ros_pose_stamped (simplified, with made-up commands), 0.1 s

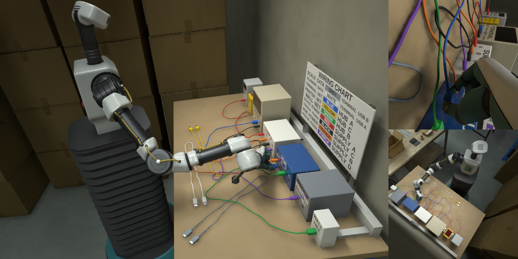R 571 -473 889, 75 -18 -64, 19 98 -5, 4, tips 16 34 124, 15 60 126, 7 45 62, -10 43 55, -22 42 50. Base. Camera 22 -1197 1658, 25 81 -53, 93 -36 -10
pose: {position: {x: 0.5712, y: -0.4731, z: 0.8892}, orientation: {x: 0.075, y: 0.902, z: -0.062, w: 0.421}}
gripper: {position: 0.0039}
thumb: {thumb_x: 0.0163, thumb_y: 0.0339, thumb_z: 0.1241}
index: {index_x: 0.0154, index_y: 0.0605, index_z: 0.1259}
middle: {middle_x: 0.0068, middle_y: 0.0452, middle_z: 0.0621}
ring: {ring_x: -0.0102, ring_y: 0.0428, ring_z: 0.0554}
little: {little_x: -0.0222, little_y: 0.0416, little_z: 0.0504}
base: {forward: 0.0000, left: 0.0000, turn_left: 0.000}

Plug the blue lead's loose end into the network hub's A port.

pose: {position: {x: 0.5760, y: -0.4736, z: 0.8855}, orientation: {x: 0.075, y: 0.902, z: -0.064, w: 0.421}}
gripper: {position: 0.0000}
thumb: {thumb_x: 0.0174, thumb_y: 0.0515, thumb_z: 0.1187}
index: {index_x: 0.0189, index_y: 0.0430, index_z: 0.1194}
middle: {middle_x: 0.0068, middle_y: 0.0449, middle_z: 0.0623}
ring: {ring_x: -0.0102, ring_y: 0.0428, ring_z: 0.0555}
little: {little_x: -0.0213, little_y: 0.0421, little_z: 0.0506}
